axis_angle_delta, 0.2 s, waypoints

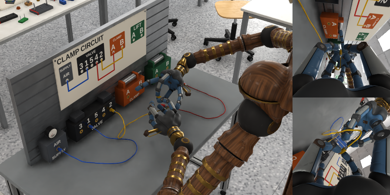R 682 -50 133, -2 97 -25, 0 25 97, 8, tips 0 -13 162, 116 0 176, 1 14 162, -115 0 177. L 647 2 132, 87 -48 4, 35 68 65, 30, tips 0 25 179, 24 0 179, 0 -25 179, -25 0 179. Base. Camera -217 1160 1286, 50 -62 -61, -78 -63 0

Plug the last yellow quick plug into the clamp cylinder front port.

right position: 0.0 0.0 0.0; gripper: 0.0; thumb: 0.0 0.4 -0.3; index: 0.0 0.0 0.0; middle: 0.0 -0.7 -0.5; ring: 0.0 0.0 0.0
left position: 0.4 -2.2 0.0; rotation: -0.09 -0.79 0.61 0.8; gripper: 3.0; index: 0.1 0.0 0.0; middle: 0.0 0.0 0.0; ring: 0.0 0.0 0.0
base: 0.0 0.0 0.0
